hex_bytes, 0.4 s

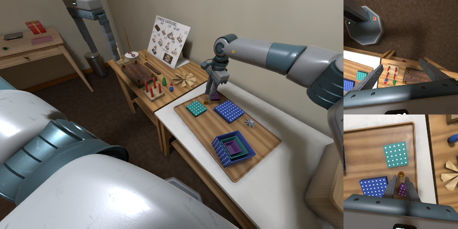R 212 450 492, -1 100 -1, -28 1 96, 29. L -279 219 493, 0 100 0, -86 0 51, 128. Base. Camera 525, 0 79 61, 100 0 0

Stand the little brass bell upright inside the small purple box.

800800800800800800C508047FB7FC800800800000800800800
